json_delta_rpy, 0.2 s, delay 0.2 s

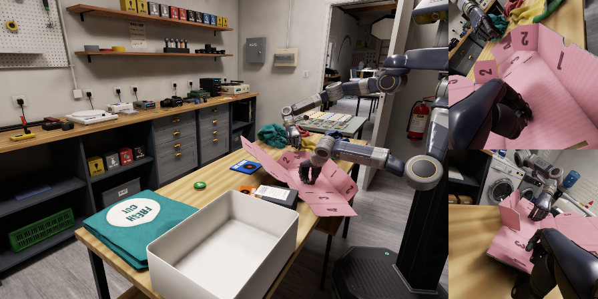R 481 -245 862, -15 19 -97, -6 98 20, 28, tips 16 17 106, 16 76 107, 6 44 74, -10 40 66, -22 39 60. L 466 53 815, 1 -1 -100, -16 99 -1, 0, tips 11 -40 120, 22 -45 123, 2 -48 123, -12 -51 122, -27 -53 110. Base. Camera 747 1115 1336, 10 -94 -33, -99 -10 -1

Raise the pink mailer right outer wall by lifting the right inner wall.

{"right": {"position": {"x": -1.2, "y": 9.9, "z": -11.2}}}
